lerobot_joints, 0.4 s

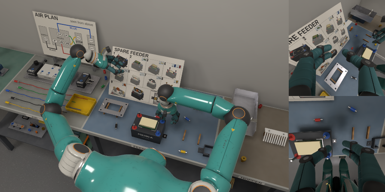R joints 105 37 -79 101 -87 87 -6, 426 -6 1009, 12 -5 -99, 3 -100 5, 27, tips 0 -22 145, 12 22 147, -12 21 147. L joints 56 65 -5 90 -83 86 -114, 548 287 1162, 44 -62 -65, -81 -59 0, 26, tips 0 22 145, 12 -21 147, -12 -21 147. Torso joints 482. Base. Camera -275 -164 2054, 59 24 -77, 34 -94 -3
{"right_j1.pos": 104.8, "right_j2.pos": 37.0, "right_j3.pos": -78.5, "right_j4.pos": 100.7, "right_j5.pos": -86.7, "right_j6.pos": 87.4, "right_j7.pos": -6.2, "right_grip.pos": 21, "right_thumb_x.pos": 0.0, "right_thumb_y.pos": -22.3, "right_thumb_z.pos": 145.4, "right_index_x.pos": 11.5, "right_index_y.pos": 21.5, "right_index_z.pos": 146.7, "right_middle_x.pos": -11.5, "right_middle_y.pos": 21.2, "right_middle_z.pos": 146.5, "left_j1.pos": 56.0, "left_j2.pos": 64.6, "left_j3.pos": -5.0, "left_j4.pos": 90.2, "left_j5.pos": -83.1, "left_j6.pos": 85.5, "left_j7.pos": -113.7, "left_grip.pos": 20, "left_thumb_x.pos": 0.0, "left_thumb_y.pos": 21.9, "left_thumb_z.pos": 145.2, "left_index_x.pos": 11.5, "left_index_y.pos": -20.9, "left_index_z.pos": 146.6, "left_middle_x.pos": -11.5, "left_middle_y.pos": -20.9, "left_middle_z.pos": 146.6, "t1.pos": 481.7, "forward.pos": 0.0, "left.pos": 0.0, "turn_left.pos": 0.0}

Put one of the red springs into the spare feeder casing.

{"right_j1.pos": 105.0, "right_j2.pos": 36.9, "right_j3.pos": -78.5, "right_j4.pos": 100.8, "right_j5.pos": -86.7, "right_j6.pos": 87.5, "right_j7.pos": -6.0, "right_grip.pos": 21, "right_thumb_x.pos": 0.0, "right_thumb_y.pos": -22.4, "right_thumb_z.pos": 145.4, "right_index_x.pos": 11.5, "right_index_y.pos": 21.1, "right_index_z.pos": 146.6, "right_middle_x.pos": -11.5, "right_middle_y.pos": 21.4, "right_middle_z.pos": 146.5, "left_j1.pos": 55.8, "left_j2.pos": 64.8, "left_j3.pos": -4.7, "left_j4.pos": 90.4, "left_j5.pos": -82.9, "left_j6.pos": 85.6, "left_j7.pos": -113.8, "left_grip.pos": 21, "left_thumb_x.pos": 0.0, "left_thumb_y.pos": 22.1, "left_thumb_z.pos": 144.9, "left_index_x.pos": 11.5, "left_index_y.pos": -20.7, "left_index_z.pos": 146.2, "left_middle_x.pos": -11.5, "left_middle_y.pos": -20.7, "left_middle_z.pos": 146.2, "t1.pos": 481.7, "forward.pos": 78.1, "left.pos": -56.5, "turn_left.pos": 0.5}
